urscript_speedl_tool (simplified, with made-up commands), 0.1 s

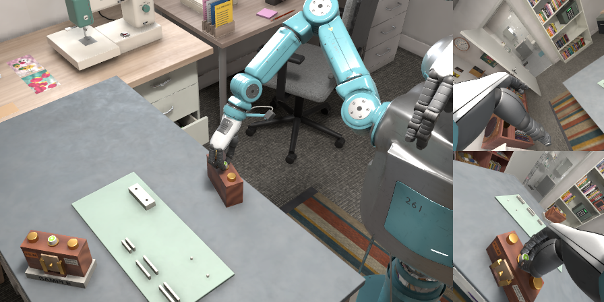R -13 947 1019, -1 100 -1, -67 -1 -75, 9, tips 15 32 123, 23 56 125, 5 56 124. L 289 434 555, -8 99 -8, 66 11 74, 96, tips 15 12 123, 21 -106 124, 4 -106 125. Base. Camera 1048, 0 66 75, 100 1 0

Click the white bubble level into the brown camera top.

right: speedl(in_tool([0.000, 0.000, 0.000, 0.00, 0.00, 0.00]), a=5)
right: rq_move(255)
right: set_thumb([0.000, 0.000, 0.000])
right: set_index([0.000, 0.000, 0.000])
right: set_middle([0.000, 0.000, 0.000])
left: speedl(in_tool([0.000, 0.000, 0.000, 0.00, 0.00, 0.00]), a=5)
left: rq_move(0)
left: set_thumb([0.000, 0.000, 0.000])
left: set_index([0.000, 0.000, 0.000])
left: set_middle([0.000, 0.000, 0.000])
set_base([0.000, 0.000, 0.00])
